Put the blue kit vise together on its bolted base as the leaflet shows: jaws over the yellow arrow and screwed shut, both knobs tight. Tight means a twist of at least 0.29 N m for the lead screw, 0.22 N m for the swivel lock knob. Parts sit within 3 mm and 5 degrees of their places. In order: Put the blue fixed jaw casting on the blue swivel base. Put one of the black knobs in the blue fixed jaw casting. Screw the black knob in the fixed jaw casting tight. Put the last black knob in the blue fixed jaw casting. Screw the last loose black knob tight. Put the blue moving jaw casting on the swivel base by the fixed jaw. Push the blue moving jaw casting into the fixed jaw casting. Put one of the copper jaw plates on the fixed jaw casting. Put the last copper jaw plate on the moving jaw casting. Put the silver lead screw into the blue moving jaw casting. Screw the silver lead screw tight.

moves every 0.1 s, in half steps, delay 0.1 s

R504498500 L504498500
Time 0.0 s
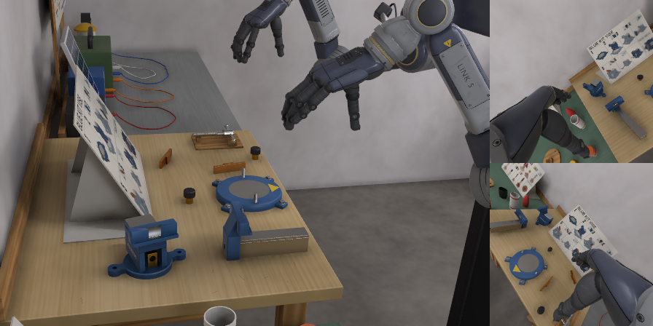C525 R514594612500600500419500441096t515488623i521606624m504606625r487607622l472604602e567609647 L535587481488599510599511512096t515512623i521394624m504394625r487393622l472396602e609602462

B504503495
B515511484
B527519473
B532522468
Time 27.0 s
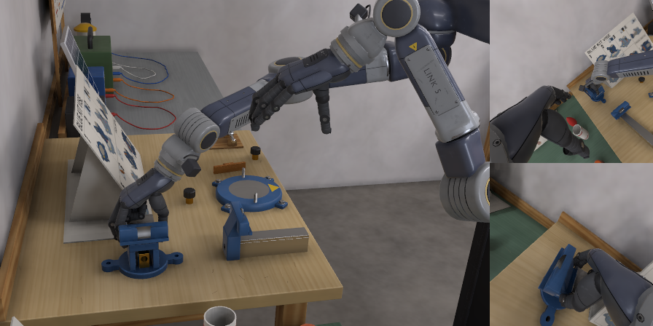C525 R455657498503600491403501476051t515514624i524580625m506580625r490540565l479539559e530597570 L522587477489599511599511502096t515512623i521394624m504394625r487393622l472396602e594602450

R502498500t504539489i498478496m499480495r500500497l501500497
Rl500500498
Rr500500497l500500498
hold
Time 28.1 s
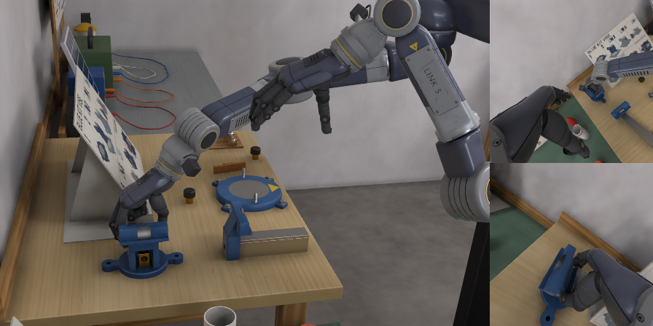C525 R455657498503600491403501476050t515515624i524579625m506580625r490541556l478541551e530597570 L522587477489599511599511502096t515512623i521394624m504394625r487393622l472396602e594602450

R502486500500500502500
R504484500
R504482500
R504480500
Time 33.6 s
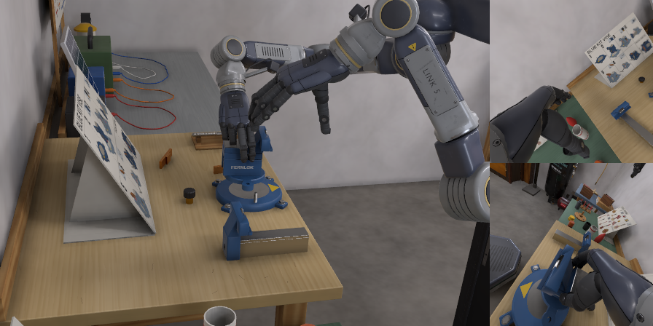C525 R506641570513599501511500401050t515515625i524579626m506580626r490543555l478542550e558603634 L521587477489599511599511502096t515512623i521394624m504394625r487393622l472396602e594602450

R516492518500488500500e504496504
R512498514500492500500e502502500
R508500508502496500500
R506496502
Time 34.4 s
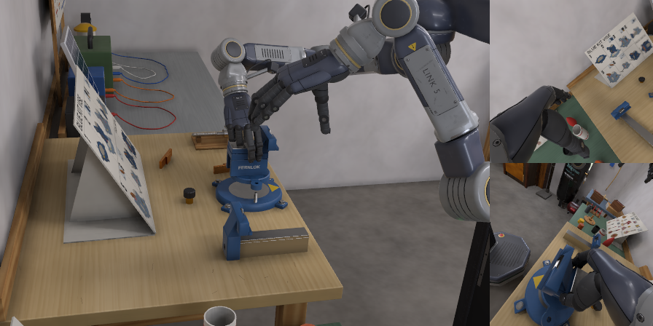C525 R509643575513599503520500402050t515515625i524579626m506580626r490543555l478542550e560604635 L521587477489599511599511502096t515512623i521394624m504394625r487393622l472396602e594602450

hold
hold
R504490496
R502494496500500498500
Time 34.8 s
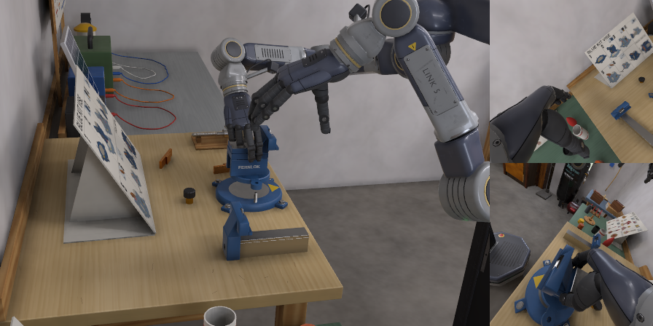C525 R509643575513599503520500402050t515515625i524579626m506580626r490543555l478542550e560604636 L521587477489599511599511502096t515512623i521394624m504394625r487393622l472396602e594602450

R502496496
R502498498500500498500
R504496498500500498500e494498496
R504494498e496496498
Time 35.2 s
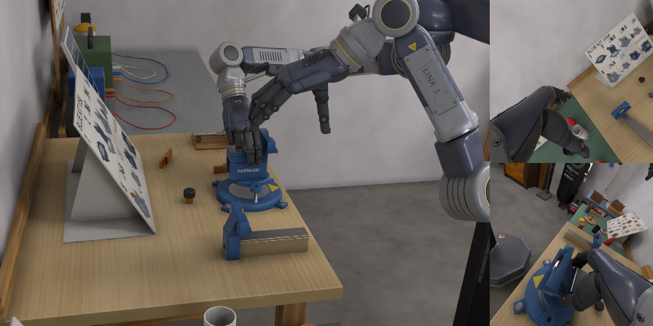C525 R509645575515599503520500402050t515515625i524579626m506580626r490543555l478542550e559605635 L521587477489599511599511502096t515512623i521394624m504394625r487393622l472396602e594602450

R504496498e498498498
R504498500e498500498
R504498500e498500498
R502498498e496502496
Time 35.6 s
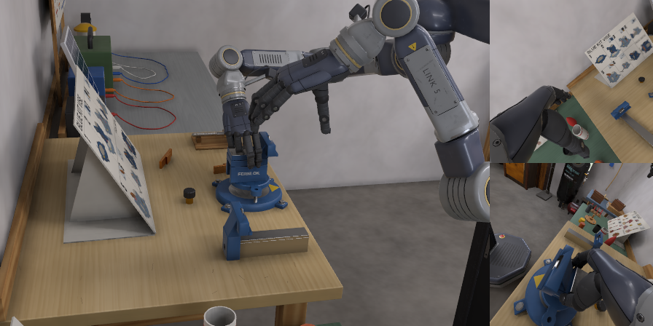C525 R509647575515599503520500402050t515515625i524579626m506580626r490543555l478542550e559605635 L521587477489599511599511502096t515512623i521394624m504394625r487393622l472396602e594602450

R502498498e496500496
R504498498e496500496
R504496500e498500498
R504498500e498500498
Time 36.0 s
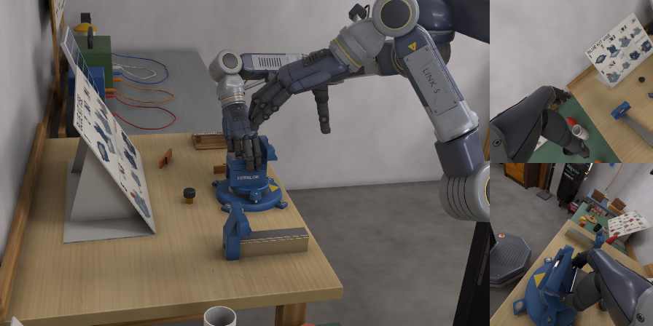C525 R509650575515599503520500402050t515515625i524579626m506580626r490543555l478542550e560606634 L521587477489599511599511502096t515512623i521394624m504394625r487393622l472396602e594602450

R504498498e498500498
R504498498e498500498
R504498498e498500498
R504498498e498500498
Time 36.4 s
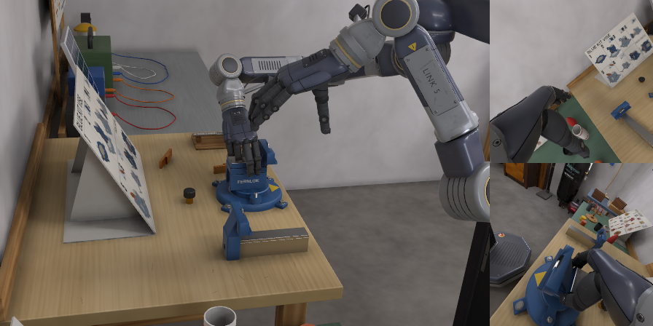C525 R509652575515599503520500402050t515515625i524579626m506580626r490543555l478542550e560608634 L521587477489599511599511502096t515512623i521394624m504394625r487393622l472396602e594602450

R504498498e496500496
R504502498e496502496
R502488498
hold
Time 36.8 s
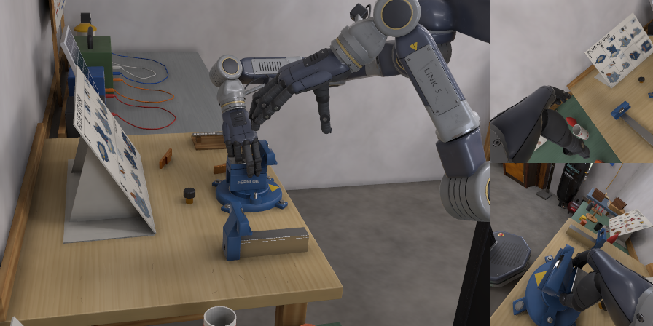C525 R509653575515599503520500402050t515514625i524579626m506579626r490543555l478542550e560608634 L522587477489599511599511502096t515512623i521394624m504394625r487393622l472396602e594602450

hold
hold
hold
hold
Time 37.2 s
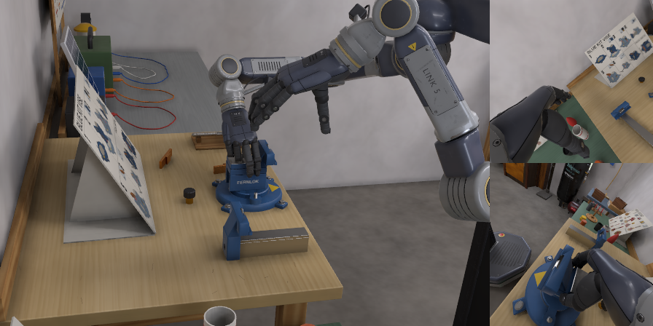C525 R509653575515599503520500402050t515515625i524579626m506579626r490543555l478542550e560608634 L521587477489599511599511502096t515512623i521394624m504394625r487393622l472396602e594602450

R504488500t503536491i498482497m500483495
R506498500t501517497i499492499m500492498
R506496500t500499500i500501500m500501500
R504494500t500498500i500502500m500502500
R504494500t501498500i500503500m500503500
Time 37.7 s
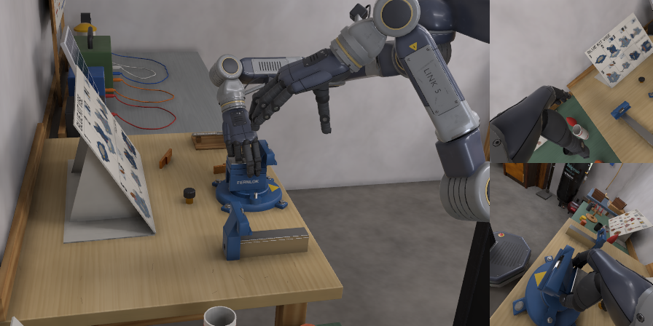C525 R509652575515599503520499402053t514512625i524580626m506581626r490543555l478542550e560608634 L522587477489599511599511502096t515512623i521394624m504394625r487393622l472396602e594602450

R504492500t501497500i500504500m500504500
R502478500t501490499i500509500m500508500r500499502l500499501
R502460500t500488500i500511500m500511500r500498506l501498505
R504444498t500492500i500506500m500506500r500498504l500498504
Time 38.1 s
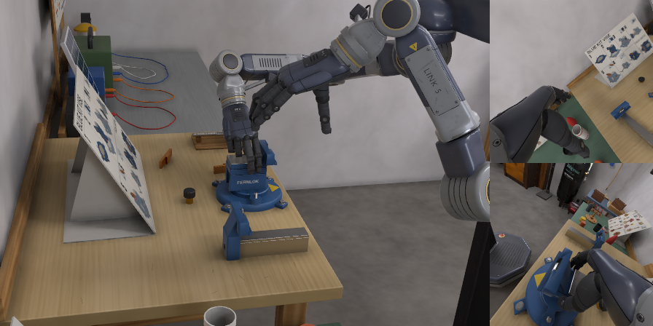C525 R509649575515599503520500402066t515506624i524588626m506587626r490542557l478542551e560607634 L522587477489599511599511502096t515512623i521394624m504394625r487393622l472396602e594602450

R504434498t500498500r500499507l501498506e490466506
R502436500e488464504
R502444500r500499504l501499504e490472502
R504466500t500501500r500500502
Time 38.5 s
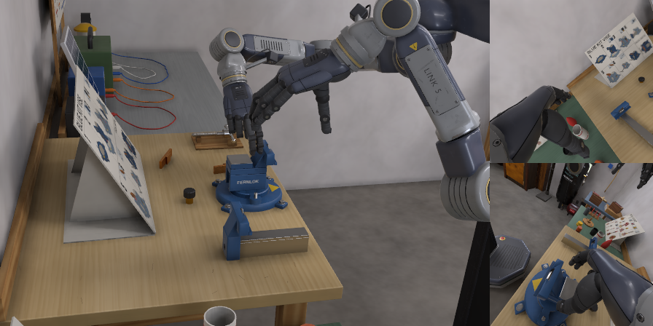C525 R509635575515599503520500402075t515501624i524592626m506592626r490541564l479539558e558601635 L522587477489599511599511502096t515512623i521394624m504394625r487393622l472396602e594602450

hold
Rr500500501
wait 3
R502500498
R500502498
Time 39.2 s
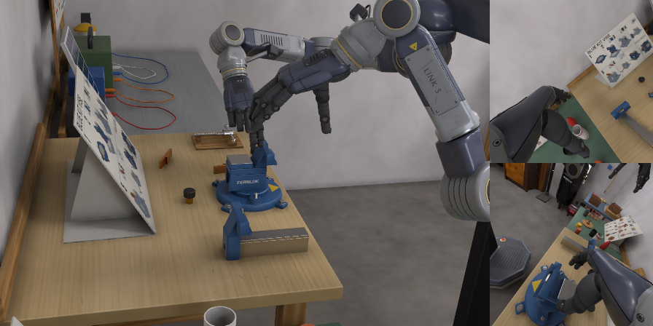C525 R509633575515599503520500402075t515502624i524592626m506591626r490540566l479539559e557599635 L522587477489599511599511502096t515512623i521394624m504394625r487393622l472396602e594602450

R500500498
hold
hold
R506484488496506506500
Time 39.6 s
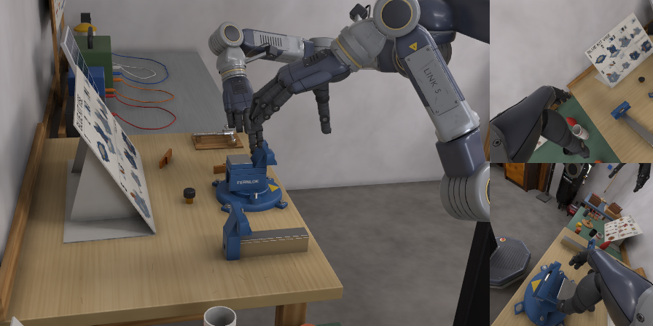C525 R509633575515599503520500402075t515502624i524592626m506591626r490540566l479539559e557599635 L522587477489599511599511502096t515512623i521394624m504394625r487393622l472396602e594602450

R510470476494512510500
R512472470492516506500
R512480468492516502500
R508488478494510500500
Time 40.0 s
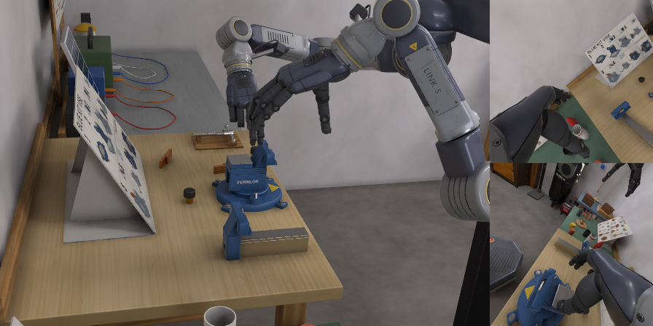C525 R510629570511599498513497401075t515502624i524591626m506591626r490540566l479539559e559600637 L522587477489599511599511502096t515512623i521394624m504394625r487393622l472396602e594602450

hold
hold
hold
B500499499
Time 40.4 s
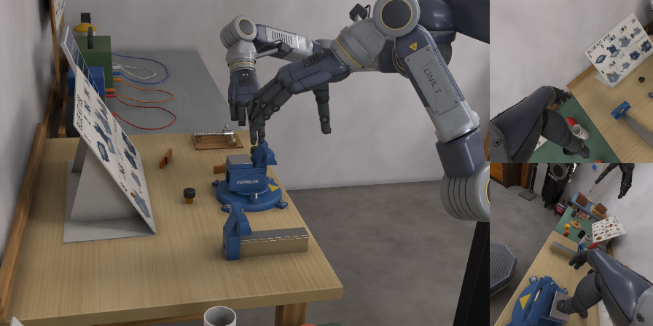C525 R510628567511599495508494401075t515502624i524591626m506591626r490540566l479539559e560601637 L522587477489599511599511502096t515512623i521394624m504394625r487393622l472396602e594602450

B499493493
B497482482
B494469469
B492459458
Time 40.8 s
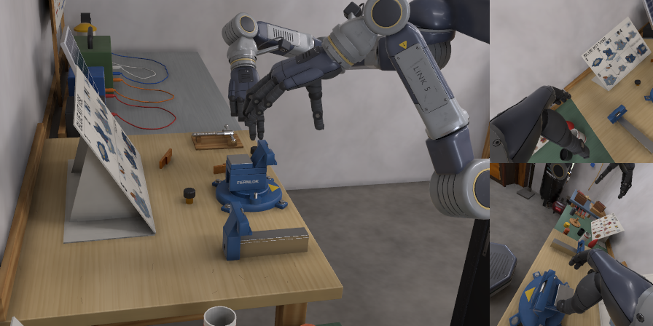C525 R510627576510599495505495400075t515502624i524591626m506591626r490540566l479539559e561601642 L518587485489599512599511499096t515512623i521394624m504394625r487393622l472396602e590602455

B490451451
B489448448
B489448448
B490452451
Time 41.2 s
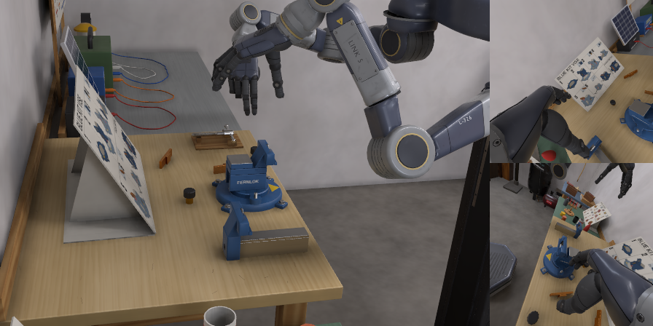C525 R510628620510599493489494401075t515502624i524591626m506591626r490540566l479539559e571601674 L504587530491599513598511483096t515512623i521394624m504394625r487393622l472396602e572602485

B492458457
B494468466
B496479478
hold
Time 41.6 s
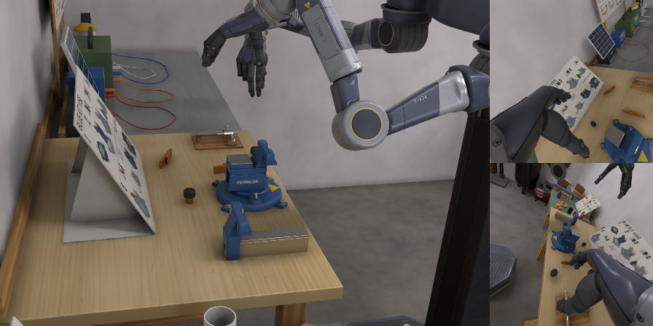C525 R515628653509599491477493403075t515502624i524591626m506591626r490540566l479539559e583601701 L498587564493599513595511471096t515512623i521394624m504394625r487393622l472396602e559602513

hold
hold
hold
hold
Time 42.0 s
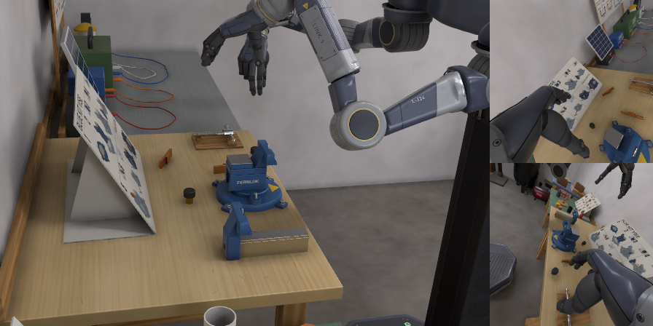C525 R516627652509599492477494403075t515502624i524591626m506591626r490540566l479539559e584601704 L498587563493599514595511471096t515512623i521394624m504394625r487393622l472396602e558602516

hold
hold
hold
hold
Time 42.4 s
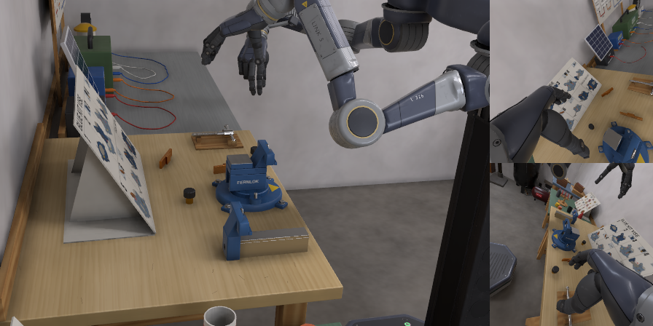C525 R516628654509599491477494403075t515502624i524591626m506591626r490540566l479539559e584601704 L498587565493599514595511471096t515512623i521394624m504394625r487393622l472396602e558602517

hold
hold
Rt500499500i499502500m500494498
Rt500494500i496507500m499477491
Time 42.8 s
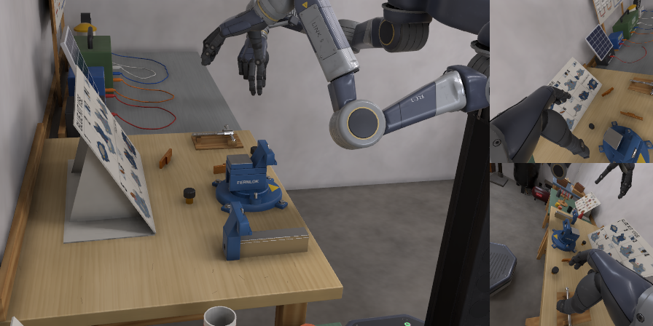C525 R516628654509599492477494403074t515502624i524592626m506591626r490540566l479539559e584601704 L498587564493599514595511471096t515512623i521394624m504394625r487393622l472396602e558602516

Rt500489500i493511499m499457470
Rt500488499i493511498m500461456
Rt500492498m501477464
Rm500494482
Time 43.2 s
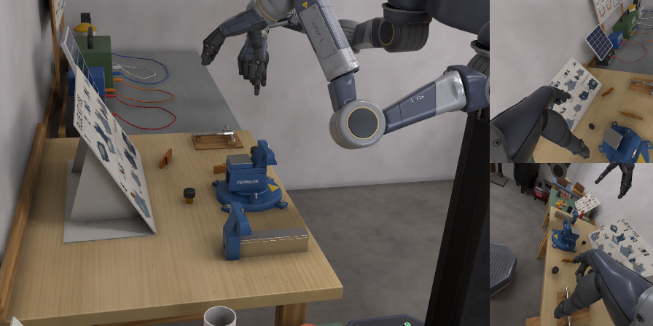C525 R516628654509599492477494403070t515490624i517604624m505546588r490540566l479539559e584601704 L498587565493599514595511471096t515512623i521394624m504394625r487393622l472396602e558602516

Rm501498493
Rm500500495
hold
hold
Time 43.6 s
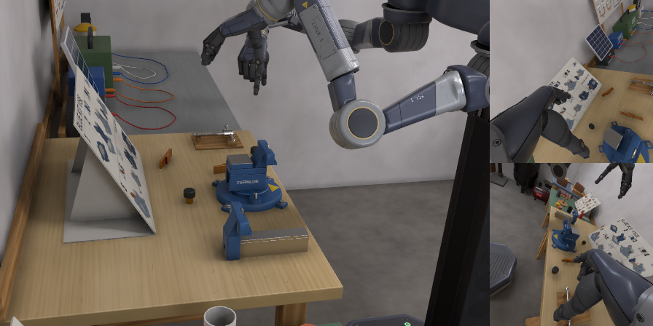C525 R516628654509599492477494403071t515488623i515605624m506543576r490540566l479539559e584601704 L498587565493599514595511471096t515512623i521394624m504394625r487393622l472396602e558602516

R502512488500504506500t500513502i499494502
R502528474500510512500t500518502i499489502
R504540464498516514500t500516501i500488501
R502548458496518516500t500505500i500489500
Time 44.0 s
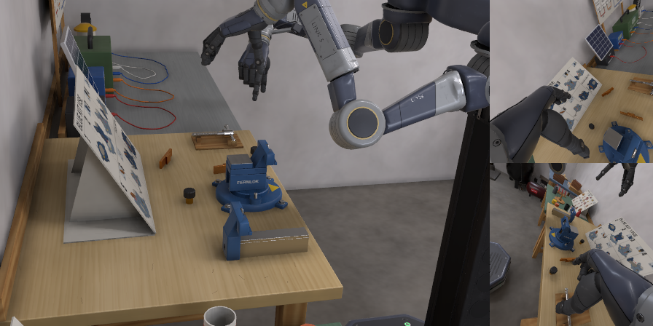C525 R515632650503600491472492404054t515501625i515597626m506543575r490540566l479539559e587604703 L498587565493599514595511471096t515512623i521394624m504394625r487393622l472396602e558602516

R500556452494520514500t500501500e534552484
R500558450492522510500t501512500i501491501m500500498r500500499e532552480
R500554452488520506500t500503500i500498500m500500499r500500501e528552476
R500548458486516504500t500508500i500493500r500500499
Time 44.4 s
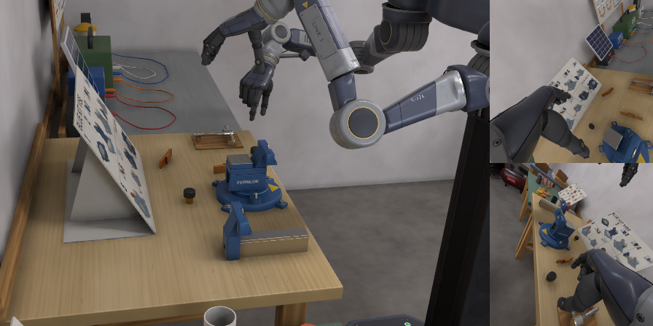C525 R515645640493599486458484410040t515510625i515586626m506544574r490540565l479539559e595616700 L498587565493599514595511471096t515512623i521394624m504394625r487393622l472396602e558602516

R500542464488514502500t500496500i500501499r500500501
R500536470488512500500
R502528476490510500500
R502522480492508500500
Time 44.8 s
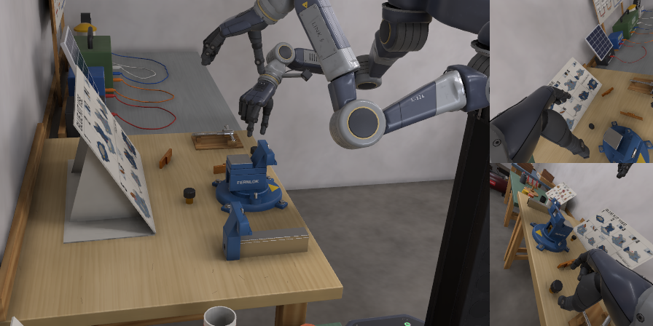C525 R514654632490597477449475417041t515509625i515586625m506543574r490540566l479539559e599626694 L498587565493599514595511471096t515512623i521394624m504394625r487393622l472396602e558602516

R502510488
hold
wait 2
R502512500t500503500i500495500
R502526502498500500500t500504500i500494500
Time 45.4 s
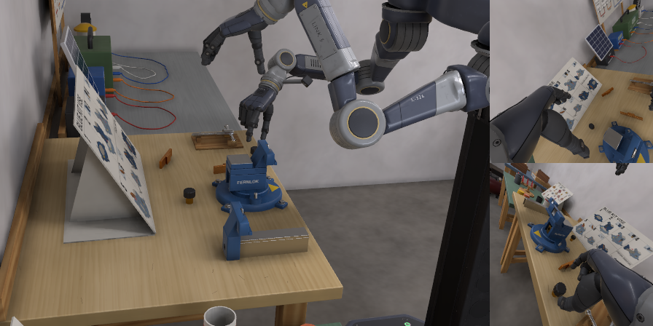C525 R514656630490596475447473419042t515508625i515586625m506543574r490540566l479539559e601629692 L498587565493599514595511471096t515512623i521394624m504394625r487393622l472396602e558602516

R502530502i500494500
R502526500t500503500i500495500e504506496
R502522498t500503500i500495500
R502516498t500503500i500495500
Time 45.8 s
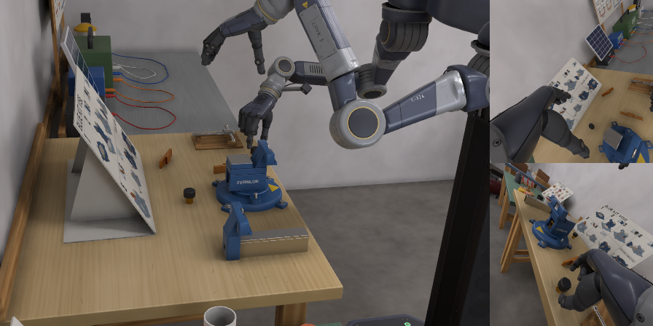C525 R514662630490596474447472420035t515512625i515579625m506543574r490540566l479539559e603632690 L498587565493599514595511471096t515512623i521394624m504394625r487393622l472396602e558602516

R502508498t500503500i500496500
Rt500504500i500496500
R502500500t500504500i500496500
Rt500505500i500496500
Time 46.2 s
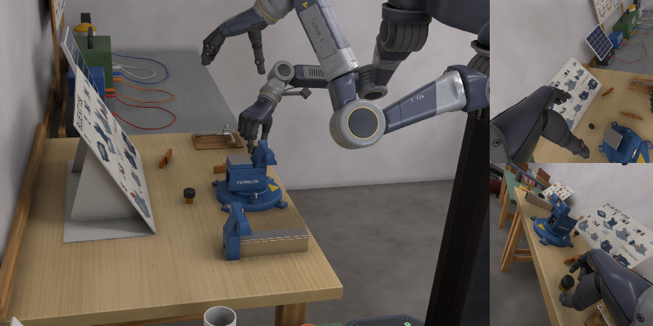C525 R514665630490596474447473419029t515515625i515574625m506543574r490540566l479539559e603632690 L498587565493599514595511471096t515512623i521394624m504394625r487393622l472396602e558602516

Rt500505500i500496500
R502500498t500505500i500496500
Rt500505500i500496500
Rt500505500i500496500
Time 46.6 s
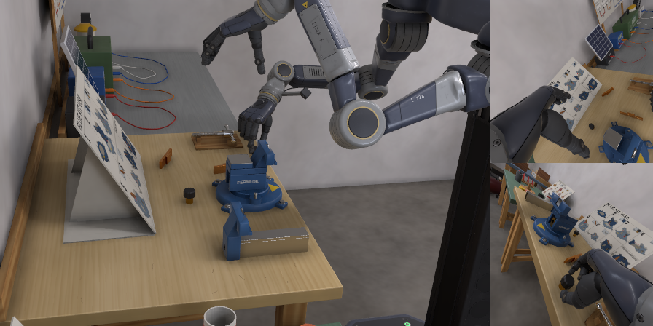C525 R514665631490596474447473420021t515521625i516570625m506543574r490540566l479539559e603632689 L498587565493599514595511471096t515512623i521394624m504394625r487393622l472396602e558602516

Rt499505500i499496500
Rt500505500i500496500
Rt500502499i500498499
Rt501507498i501493498m500500499r500500498l500501499
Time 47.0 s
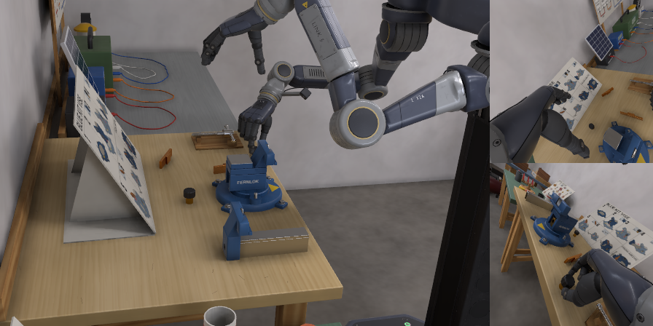C525 R514665630490596474447473420015t515525625i515567626m506543574r490540566l479539559e603632689 L498587565493599514595511471096t515512623i521394624m504394625r487393622l472396602e558602516

Rt501513496i501488496m501500497r500500497l500500497
Rt501515496i501487496l501500497
Rm500500497r500500497l501501497
Rm500500497r500500497l501501497
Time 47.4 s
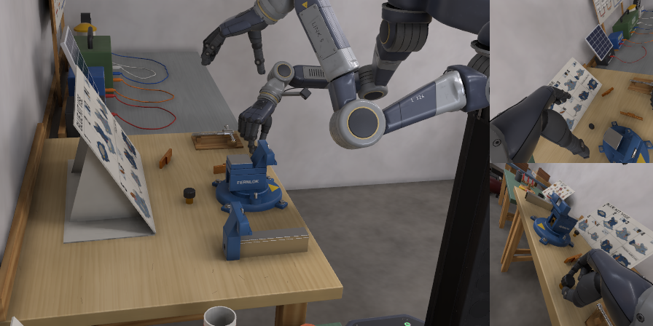C525 R514665630490596474447473420013t515527624i515565625m507544571r490540564l479539557e603632689 L498587565493599514595511471096t515512623i521394624m504394625r487393622l472396602e558602516

Rm500500497r500500497
Rm500500497r500500497l500500498
hold
Rm500500497r500501497l500500498
hold
R504494498i502487497m500500497l500501498
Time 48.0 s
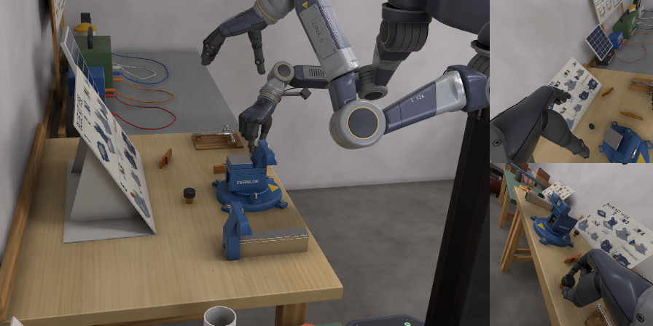C525 R514665630490596474447473420013t515527624i515565625m507544566r491541558l479540553e603632689 L498587565493599514595511471096t515512623i521394624m504394625r487393622l472396602e558602516

R504476498m500501498r499501498
R502456494500502502500
R498444474500506502500
R494442454500510502500m500501499r500502499l500501500
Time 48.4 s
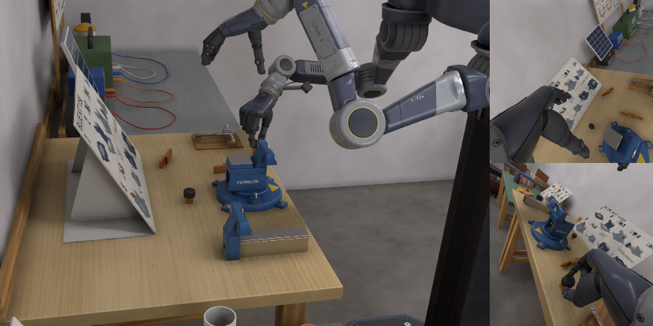C525 R514659629489596474446472420013t515527624i515565625m507544563r490542556l479541551e603631691 L498587565493599514595511471096t515512623i521394624m504394625r487393622l472396602e558602516

R489450432498512502500e460490504
R487460416496516504500e452496496
R487466414496518504500
R489468418496516504500
